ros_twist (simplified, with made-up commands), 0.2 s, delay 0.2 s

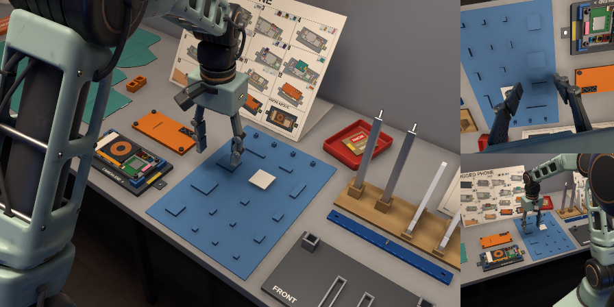R 506 -46 82, 1 1 -100, 15 99 1, 69. Base. Camera -87 -291 671, 68 25 -68, 36 -93 1

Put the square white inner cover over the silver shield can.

twist: {linear: {x: 0.015, y: -0.195, z: -0.027}, angular: {x: -0.01, y: 0.01, z: 1.25}}
gripper: {position: 0.069}
cmd_vel: {linear: {x: 0.000, y: 0.000}, angular: {z: 0.00}}
